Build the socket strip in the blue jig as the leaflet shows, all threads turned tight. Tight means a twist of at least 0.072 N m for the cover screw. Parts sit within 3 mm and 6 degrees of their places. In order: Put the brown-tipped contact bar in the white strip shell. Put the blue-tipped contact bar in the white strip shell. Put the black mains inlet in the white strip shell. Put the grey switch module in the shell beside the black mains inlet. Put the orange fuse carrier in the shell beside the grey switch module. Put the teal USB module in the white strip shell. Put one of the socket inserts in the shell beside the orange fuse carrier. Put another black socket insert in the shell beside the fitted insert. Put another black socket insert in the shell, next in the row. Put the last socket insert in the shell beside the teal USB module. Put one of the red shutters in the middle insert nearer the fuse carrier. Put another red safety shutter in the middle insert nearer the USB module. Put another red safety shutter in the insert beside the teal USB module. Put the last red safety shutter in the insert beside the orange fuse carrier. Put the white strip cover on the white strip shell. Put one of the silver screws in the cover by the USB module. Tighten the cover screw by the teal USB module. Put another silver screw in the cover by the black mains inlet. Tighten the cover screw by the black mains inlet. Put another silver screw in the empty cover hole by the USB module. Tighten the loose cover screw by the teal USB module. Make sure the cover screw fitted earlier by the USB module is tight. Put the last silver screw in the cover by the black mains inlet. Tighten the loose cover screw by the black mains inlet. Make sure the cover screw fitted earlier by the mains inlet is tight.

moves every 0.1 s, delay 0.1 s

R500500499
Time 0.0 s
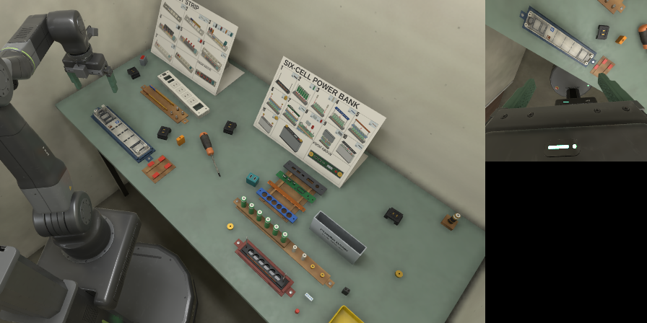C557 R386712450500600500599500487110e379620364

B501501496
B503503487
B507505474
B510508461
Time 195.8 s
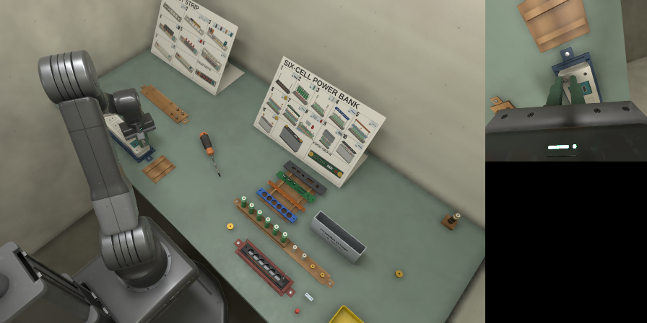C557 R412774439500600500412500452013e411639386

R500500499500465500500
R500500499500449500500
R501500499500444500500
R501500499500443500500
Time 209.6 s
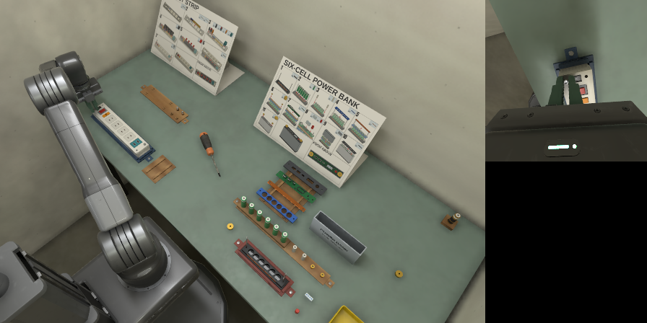C557 R356774482500600500585500553008e382669405

R500499499501556500500
R500499499500555500500
R500499499500555501500
R500499499500556501500
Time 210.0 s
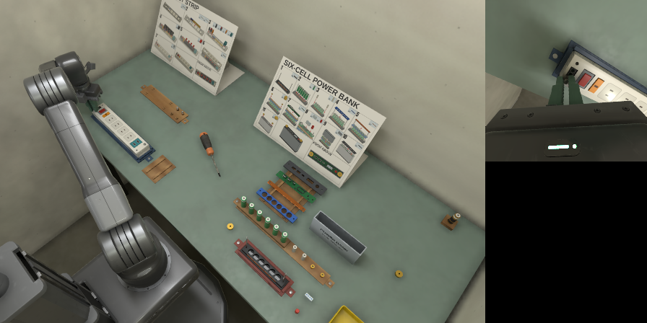C557 R356774481501600500597499474008e382669405

R501499499500556500500
R501499499500556500500
R501499499500555500500
R500499499500555500500
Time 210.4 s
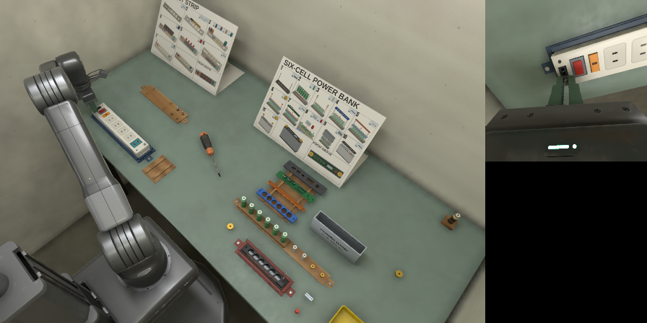C557 R356774482500600500547500412008e382669405

R500499499500556500500
R500499499500556500510
R501499499500556500505
R501499499500552500500
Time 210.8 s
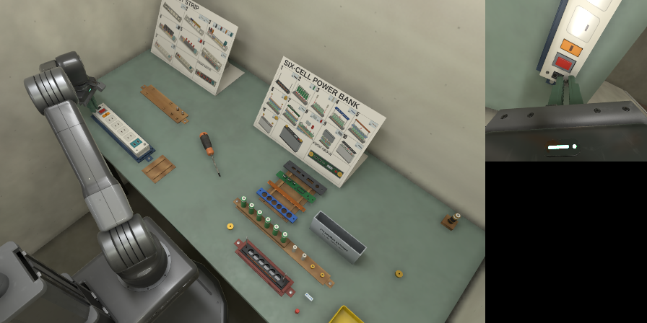C557 R356774482500600500468500405008e382669405

R501500499500533500500
hold
hold
hold
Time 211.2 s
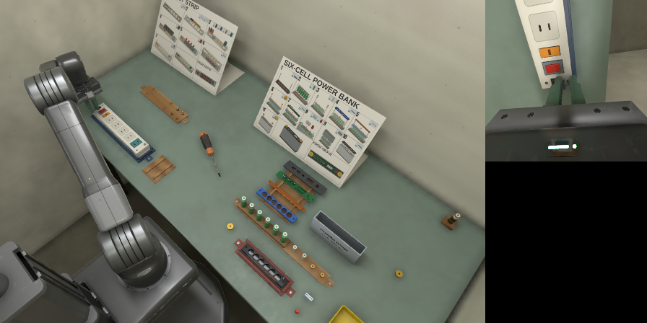C557 R356774482500600500426500432013e382669405

hold
hold
R500499499500477500500
R500499499500454500500
R500499499500444500500
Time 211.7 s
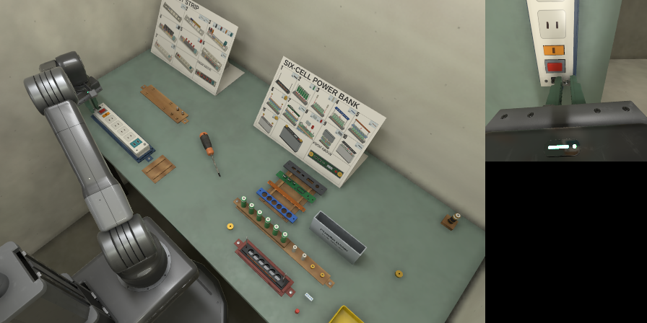C557 R356774481500600500444500417013e382669405

R501499499500443500500
R500499499500443500500
R500499500500443500500
R500499500500443500500
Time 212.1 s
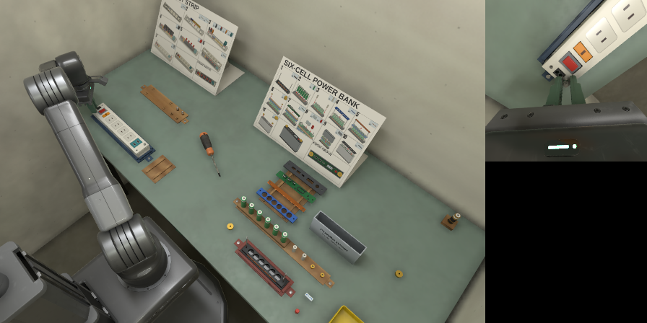C557 R355774481500600500523500403013e382669405

R501499499500444500500
R501499499500444500500
R501499499500443500500
R500499499500443500500
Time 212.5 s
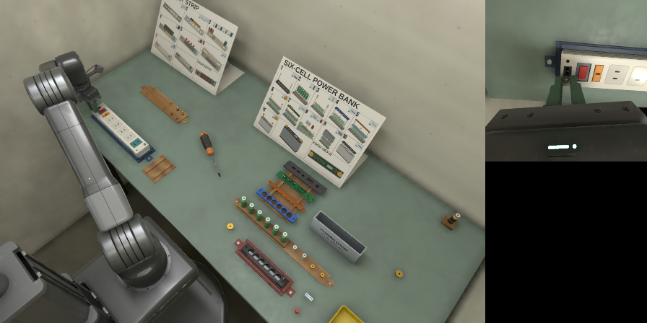C557 R356774482500600500588500452013e382669405

R500499499500443500500
R500499499500443500500
R501499499500443500500
R501499499500443500500
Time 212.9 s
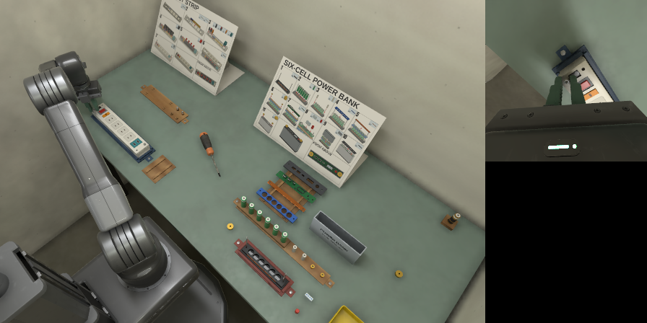C557 R355774481500600500594500533013e382669405

R501499499500444500500
R500499499500444500500
R500499499500443500500
R500499499500443500500
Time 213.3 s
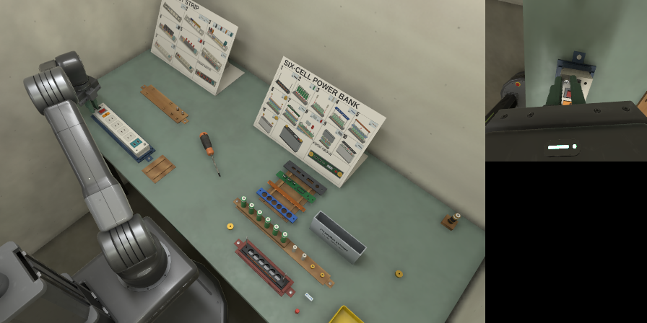C557 R355773481500600500539500592013e382669405

R501499500500443500500
R501499500500443500500
R501500499500443500500
R501500499500444500500
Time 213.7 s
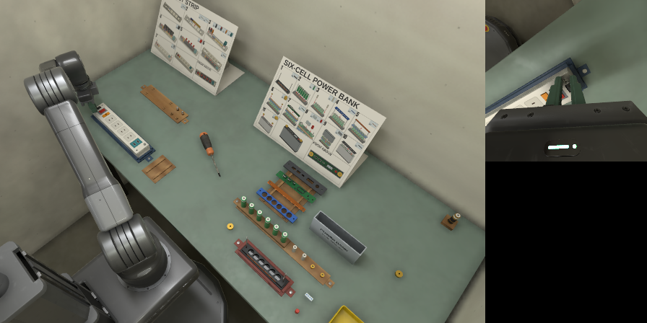C557 R355773482500600500457500590013e382669405

R500499499500444500487
R500499499501443500500
R500499499501447500500
R501499499500466500500
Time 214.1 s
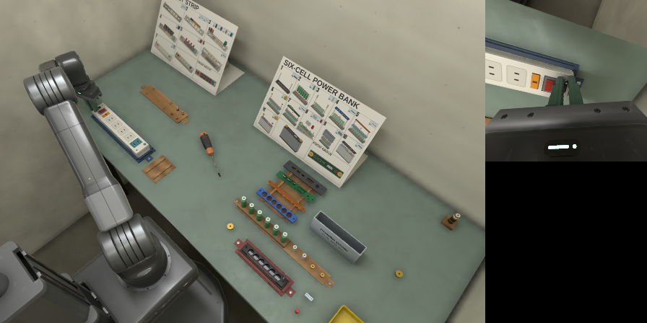C557 R355773482500600500404500529008e382669405

R501499499500491500500
R501499499500521500500
R500499499500545500500
R500499499500555500500
